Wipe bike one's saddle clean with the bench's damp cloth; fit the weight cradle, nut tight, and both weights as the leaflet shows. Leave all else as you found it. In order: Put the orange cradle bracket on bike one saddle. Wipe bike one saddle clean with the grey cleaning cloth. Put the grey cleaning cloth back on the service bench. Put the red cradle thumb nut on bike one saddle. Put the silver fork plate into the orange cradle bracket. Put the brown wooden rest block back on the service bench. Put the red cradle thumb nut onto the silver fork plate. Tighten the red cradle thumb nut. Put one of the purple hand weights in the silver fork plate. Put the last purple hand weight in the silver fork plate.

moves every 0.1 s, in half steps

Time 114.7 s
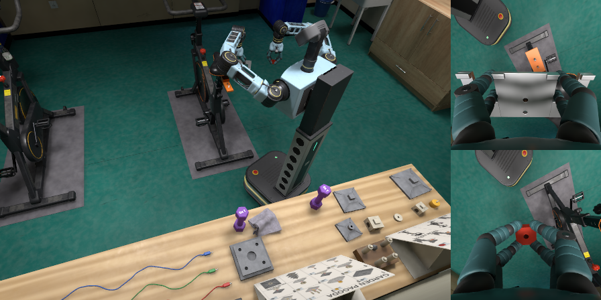C551 R587741636500600500401500514011t519487631i519514631m481514631r481487631e658704659 L524741619500600500401500514091t518553632i519446632m481445632r481554632e508688543

B501498504
B501496507
B501495509
B501494511
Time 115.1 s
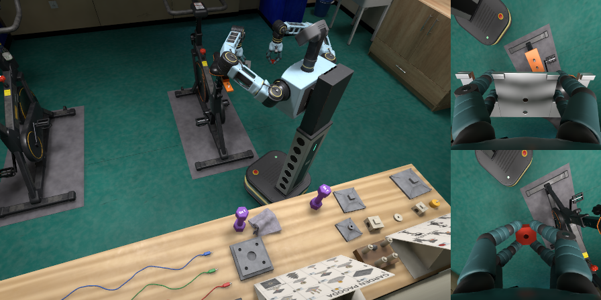C551 R586741637500600500401500512011t519487631i519514631m481514631r481487631e656704661 L523741618500600500401500512091t518553632i519446632m481445632r481554632e509688543

B502493513
B502492515
B502492517
B502491517
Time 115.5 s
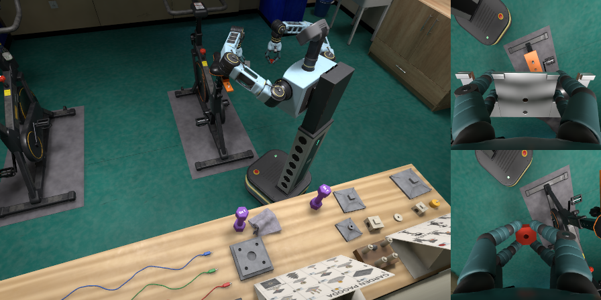C551 R584741638500600500400500508011t519487631i519514631m481514631r481487631e653704665 L522741617500600500400500508091t518553632i519446632m481445632r481554632e511688540

B502491518
B502491518
B503491517
B503491516
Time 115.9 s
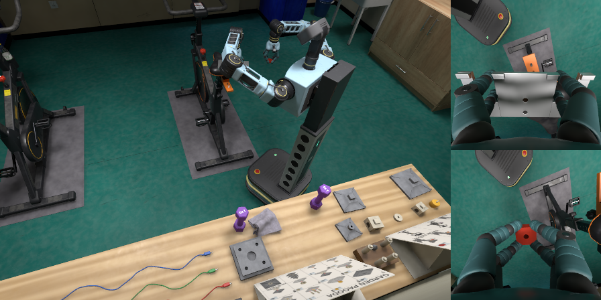C551 R582741639500600500400500504011t519487631i519514631m481514631r481487631e649704670 L521741615500600500400500503091t518553632i519446632m481445632r481554632e513688538

B502492516
B501493514
B501494512
B501494510
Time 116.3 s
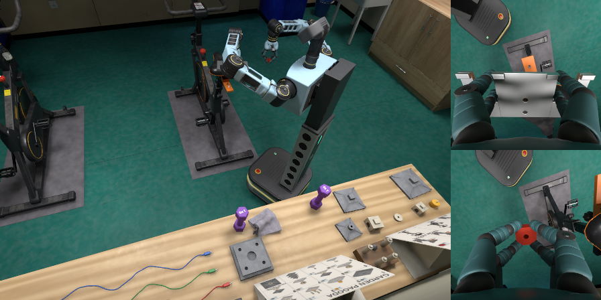C551 R579741640500600500400500499011t519487631i519514631m481514631r481487631e646704673 L520741613500600500400500499091t518553632i519446632m481445632r481554632e515688536

B501496508
B501497505
B501499503
hold
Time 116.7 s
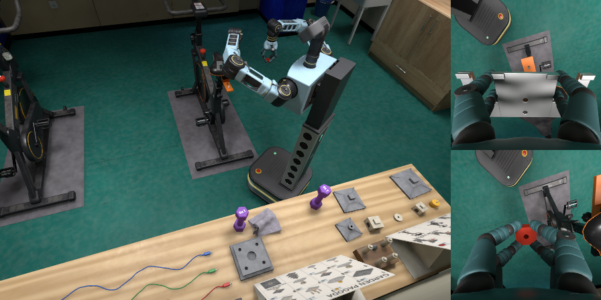C551 R578741640500600500400500497011t519487631i519514631m481514631r481487631e644704675 L519741612500600500400500497091t518553632i519446632m481445632r481554632e516688535

B500499503
B500497505
B501495508
B502494510
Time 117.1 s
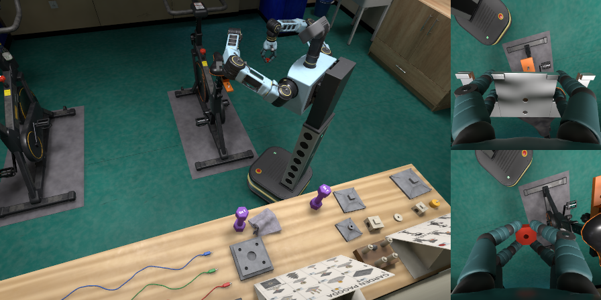C551 R578741640500600500400500496011t519487631i519514631m481514631r481487631e643704676 L519741612500600500400500496091t518553632i519446632m481445632r481554632e517688535

B502494512
B502493514
B502492516
B502491517
